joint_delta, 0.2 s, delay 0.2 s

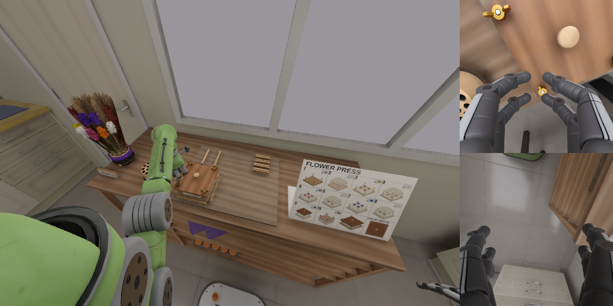R joints 66 -26 95 47 115 154 36, 236 -552 153, 0 0 -100, 98 22 0, 126, tips 18 -74 147, 18 74 147, -18 74 147, -18 -74 147. L joints 24 -2 96 6 43 -124 80, 508 390 131, 0 0 -100, -48 -88 0, 15, tips 18 16 146, 18 -16 146, -18 -15 146, -18 16 146. Torso joints 761. Base. Camera 112 20 752, 69 18 -70, 25 -97 0

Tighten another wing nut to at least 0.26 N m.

R499501499500500500501500i500500500m500500500r500500500 L517391508648550420706501t500500500i500499500m500500500r500501500 B500500500
